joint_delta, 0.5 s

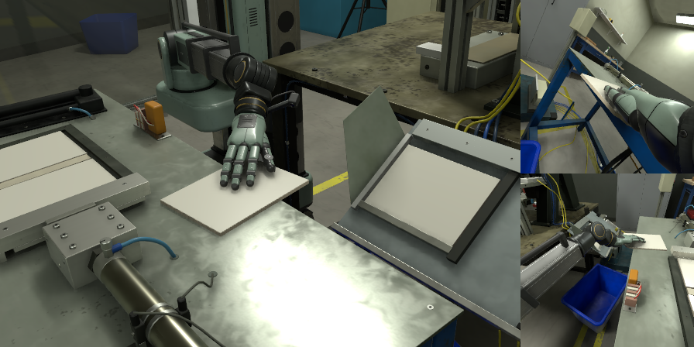R joints -72 98 160 160 148 49 -142, 391 807 719, 25 24 -94, 68 65 35, 31, tips 57 102 77, 27 143 97, 4 153 102, -18 144 98. Torso joints 256. Camera 890 1541 1227, -51 -72 -48, -79 60 -7

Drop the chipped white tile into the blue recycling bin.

R468527469469375452590496t499501498i500500500m501496504r501499500
